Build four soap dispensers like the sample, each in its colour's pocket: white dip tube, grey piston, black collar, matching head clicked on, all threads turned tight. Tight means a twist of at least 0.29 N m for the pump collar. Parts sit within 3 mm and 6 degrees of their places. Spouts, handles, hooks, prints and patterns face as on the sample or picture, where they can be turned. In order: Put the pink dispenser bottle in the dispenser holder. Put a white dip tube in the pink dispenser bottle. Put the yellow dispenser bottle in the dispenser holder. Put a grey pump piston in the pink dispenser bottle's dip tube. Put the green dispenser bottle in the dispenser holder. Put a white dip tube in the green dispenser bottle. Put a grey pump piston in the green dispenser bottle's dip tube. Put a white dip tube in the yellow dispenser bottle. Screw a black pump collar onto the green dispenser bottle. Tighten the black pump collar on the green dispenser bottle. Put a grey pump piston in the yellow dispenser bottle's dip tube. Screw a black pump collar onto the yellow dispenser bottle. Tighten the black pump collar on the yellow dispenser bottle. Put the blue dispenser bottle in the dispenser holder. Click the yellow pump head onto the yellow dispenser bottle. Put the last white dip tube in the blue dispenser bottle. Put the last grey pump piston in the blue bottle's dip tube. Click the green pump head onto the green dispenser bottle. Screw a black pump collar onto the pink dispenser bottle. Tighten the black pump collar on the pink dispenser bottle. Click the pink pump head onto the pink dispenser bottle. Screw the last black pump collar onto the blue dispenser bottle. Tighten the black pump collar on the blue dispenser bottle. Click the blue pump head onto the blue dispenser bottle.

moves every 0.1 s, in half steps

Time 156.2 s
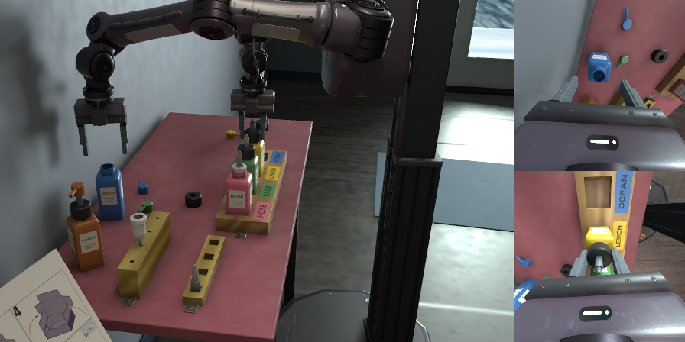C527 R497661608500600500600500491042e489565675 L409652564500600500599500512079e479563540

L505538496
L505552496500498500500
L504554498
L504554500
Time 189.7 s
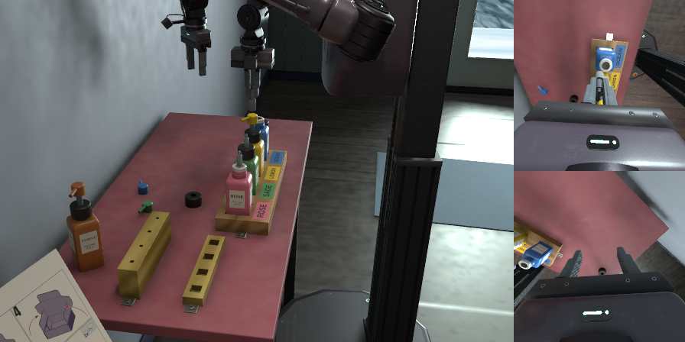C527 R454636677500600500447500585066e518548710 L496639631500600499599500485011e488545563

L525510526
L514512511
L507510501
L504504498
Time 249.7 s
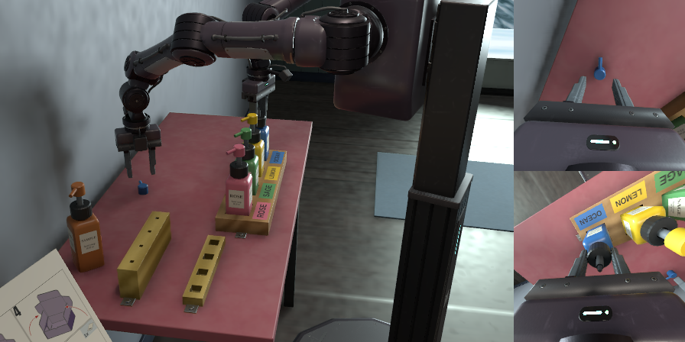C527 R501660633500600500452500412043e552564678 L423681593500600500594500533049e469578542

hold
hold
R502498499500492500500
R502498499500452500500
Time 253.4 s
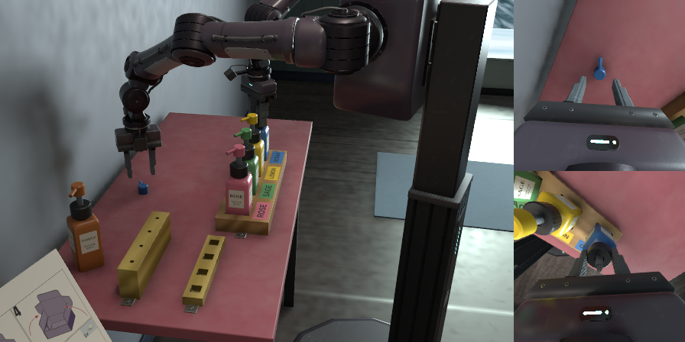C527 R501660633500600500445500584043e550552673 L423681593500600500594500533049e469578542

R502502499500590500500
R502502499500590500500
R502500499500590500500
R502502499498592501500
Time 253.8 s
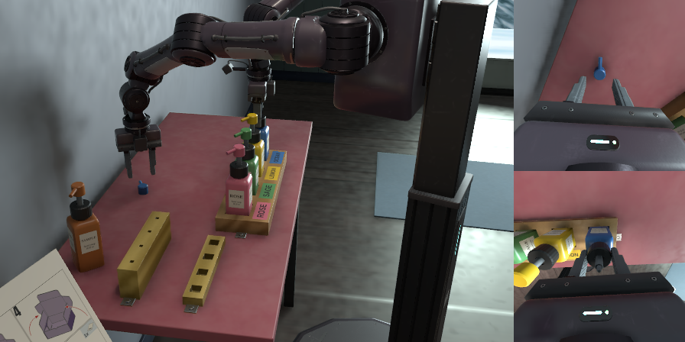C527 R501660633500600500519500598043e551557676 L423681593500600500594500533049e469578542

R502500499501592502500
R501502497501590502500
R500500500498590501500
R502500499499590503500
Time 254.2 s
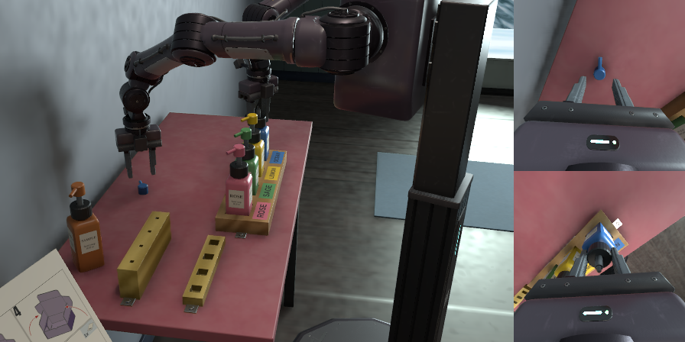C527 R501660633501600500578500563043e552562677 L423681593500600500594500533049e469578542

R501502497501590502500
R499500498501590502500
R499500498501592502500
R500500500501592502500
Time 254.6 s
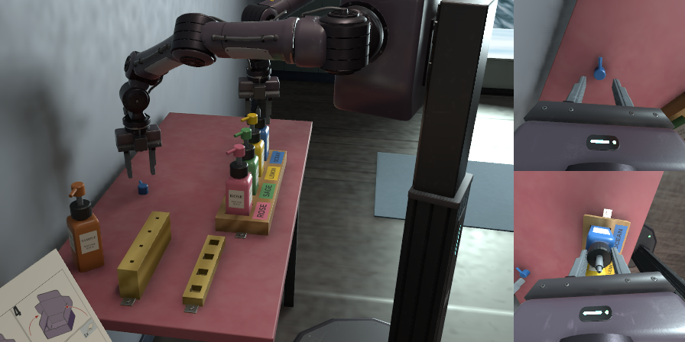C527 R501660633501600500600499508043e552567678 L423681593500600500594500533049e469578542

R500500500499590503500
R502500499499590503500
R501500497501590502500
R501500497501572502500
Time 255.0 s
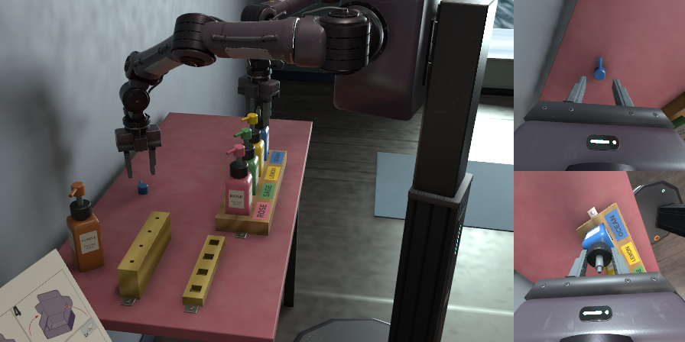C527 R501660633500600500576500436043e554572679 L423681593500600500594500533049e469578542

R501500497501548502500
R502500499501532502500
R500500500501528502500
R500502500501528502500
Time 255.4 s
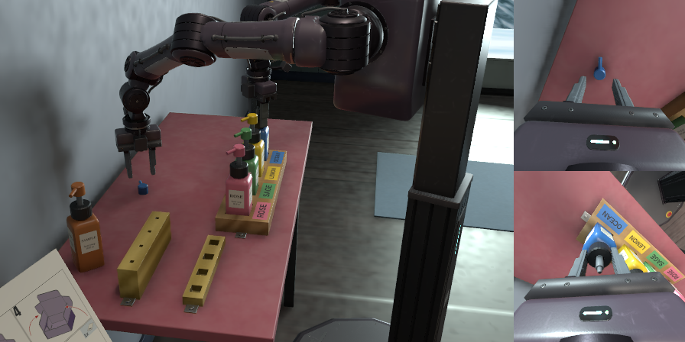C527 R501660633500600500554500416043e554573679 L423681593500600500594500533049e469578542

R502502499501530502500
R500502500501530502500
R500502500501530502500
R502498499500498500500
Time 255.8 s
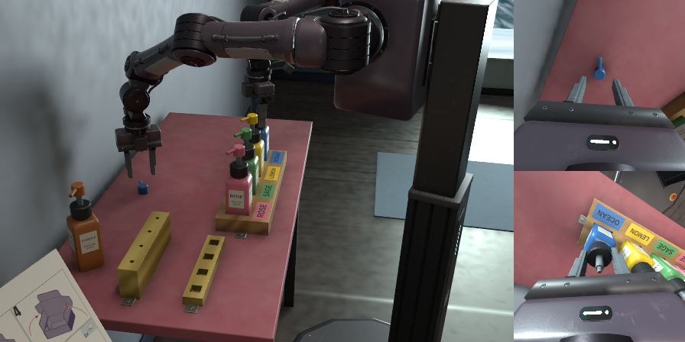C527 R501660633500600500538500408043e554575680 L423681593500600500594500533049e469578543

hold
hold
R504498498500500500500
hold
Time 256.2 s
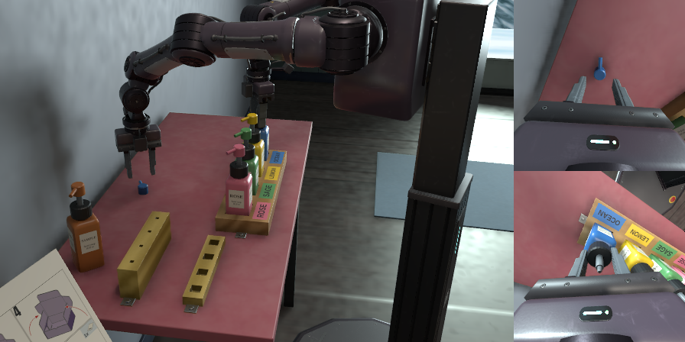C527 R501660633500600500541500409042e554574680 L423681593500600500594500533049e469578542

hold
R504500498500504500500
R502500499502508499500e491490495
R502498499502510499500e490482493
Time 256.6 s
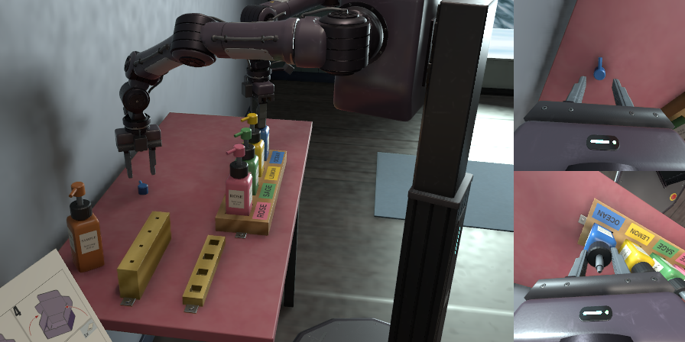C527 R501660633500600500537500407042e554573679 L423681593500600500594500533049e469578542

R502498499500512500500
R502498499500510500500
hold
hold
hold
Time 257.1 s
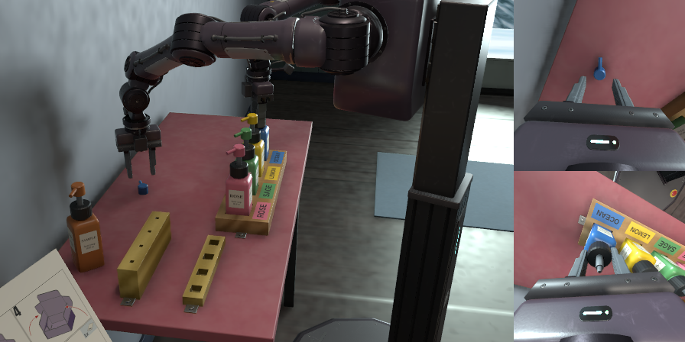C527 R501660633500600500534500406042e554572679 L423682593500600500594500533049e469578542

R502500499500506500518 L504514498500494500500
L506532499500488500500
L506540499500490500500
L504538498
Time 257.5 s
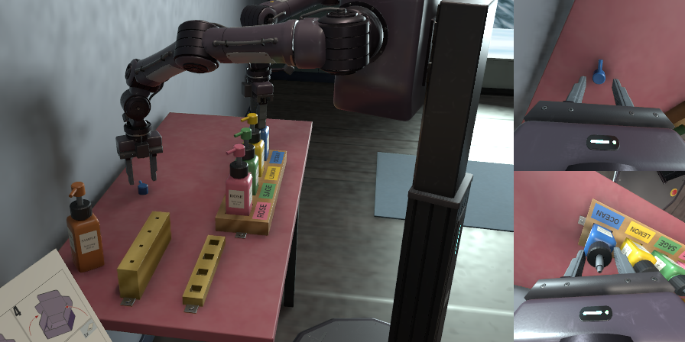C527 R501660633500600500533500406060e554572679 L424687593501600500592499539049e471583545

L504536498
L503530496
L505516497
hold
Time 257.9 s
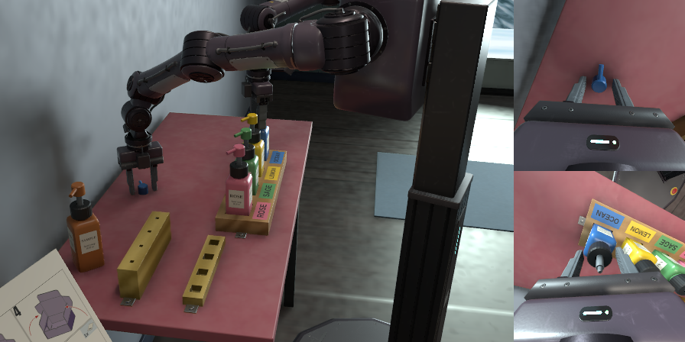C527 R501661633500600500532500405060e554573679 L424694593501600500592499539049e473588547

L504496498501500502500
L503496496501500502465
hold
hold
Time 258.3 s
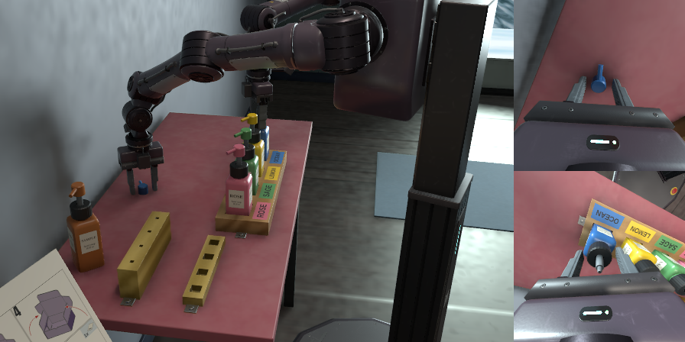C527 R501661633500600500532500405060e554573679 L424694593500600500592500539049e472588547

hold
hold
hold
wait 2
R504478498e497472495 L505478497500502500500
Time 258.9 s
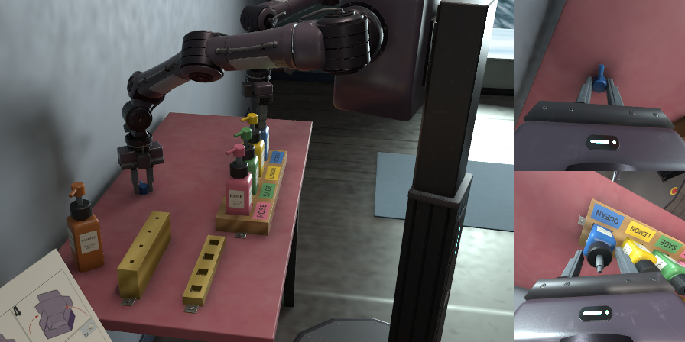C527 R501661633500600500532500405060e554573679 L424694593500600500592500539026e472588547

R504454500e497446495 L508458498500510500500
R509426505e510424498 L522442505500534500500
R518410516500500500520e529408500 L542434514500560500500e486452484
R536410539e554400503 L554434521500580500500e492446488
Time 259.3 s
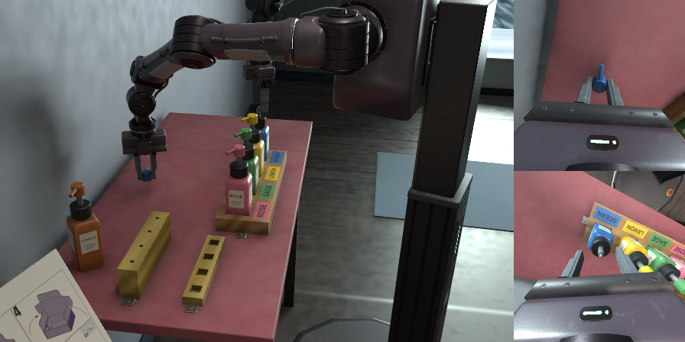C527 R502646635500600500532500405060e557556679 L428683595500600500599500514026e469577541

R553422561e579404505 L561440527499590498500
R556436582e594434512 L561448527497596499500e503458507
R552450593e591476520 L559454528500598500500
R541462602e580500520 L554458526500598500500
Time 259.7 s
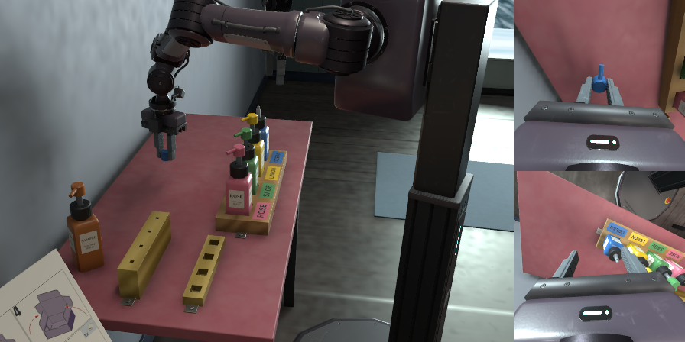C527 R514632652500600500532500405080e578542683 L441671601500600500584500445026e469566541

R530470607e563506512 L551460525500596500500e509466514
R517474611 L550464523500596500500e508478512
R503476611 L550464521500598500500e512468516
R493480598 L549466519500598500500e517460523
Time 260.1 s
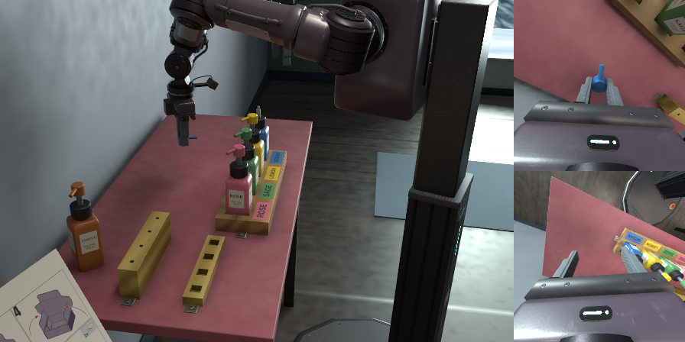C527 R517626676500600499532499405080e590543685 L452663607499600500524500403026e471558543

R487484581 L549466519499598498500e516468519
R487488557 L550466521499598498500e516474519
R489492534 L550466521502596499500
R493494519 L552466522502596499500
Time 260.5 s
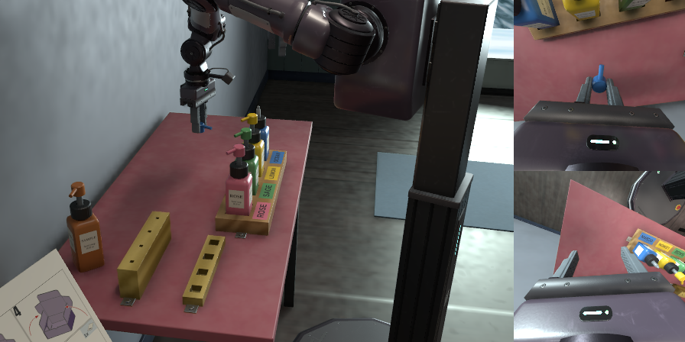C527 R515624690500600499532499405080e588542685 L461657612500600500460500408026e474550546

R497496508 L552466522500598500500
R499498503 L552468522500598500500
L555468523500598500500
L557466524500596500500e543458531
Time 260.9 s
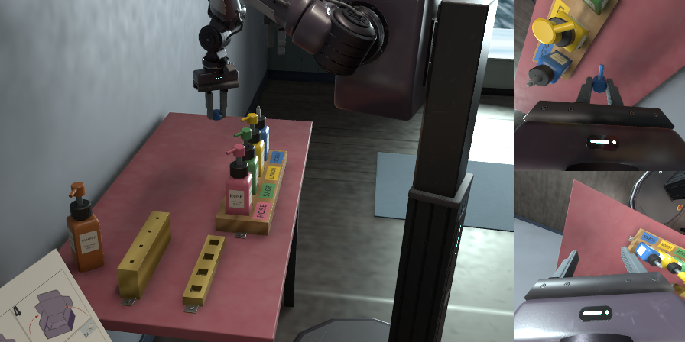C527 R514623692500600500532500405080e587542684 L472649617500600500408500460026e481540552

L558464526502596499500e547458531
L564466528502596499500
L569468530500594500500
L566474529500580500500e534488530
